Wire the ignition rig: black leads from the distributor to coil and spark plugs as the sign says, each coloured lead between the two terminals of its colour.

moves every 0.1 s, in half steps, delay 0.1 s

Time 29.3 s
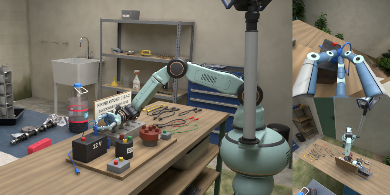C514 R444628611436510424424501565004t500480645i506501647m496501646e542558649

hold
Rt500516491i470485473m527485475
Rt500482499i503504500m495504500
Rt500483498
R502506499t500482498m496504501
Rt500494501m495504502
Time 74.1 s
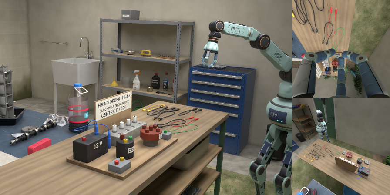C514 R599566745482597482553494415015t500474646i508505647m491505647e690528783

B492482510
B491478512
B489475513
B488472515
B487469517
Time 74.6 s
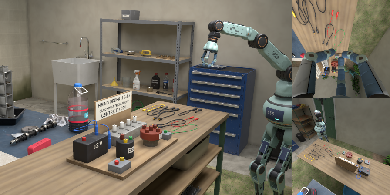C514 R599566751482597481556494417015t500474646i508505647m491505647e689528792

B486466518
B485465519
B485464520
B484463520
B484462521
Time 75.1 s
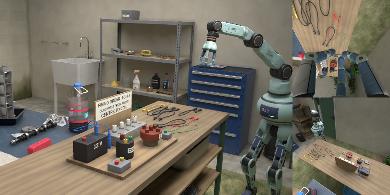C514 R600566760484597480562494421015t500474646i508505647m491505647e686528806

B485463520
B485463520
B485464519
B485466518
B486468517
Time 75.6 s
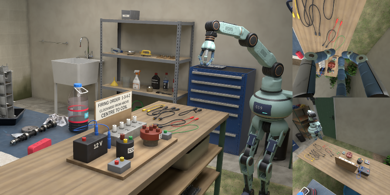C514 R600566770485597479568494426015t500474646i508505647m491505647e682528823

B487471516
B489473515
B490476513
B492480511
B493484509
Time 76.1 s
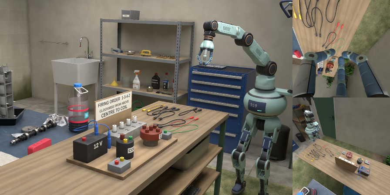C514 R599566777487597478572494431015t500474646i508505647m491505647e679528835

B495488506
B496492504
hold
B500498501
B501497501
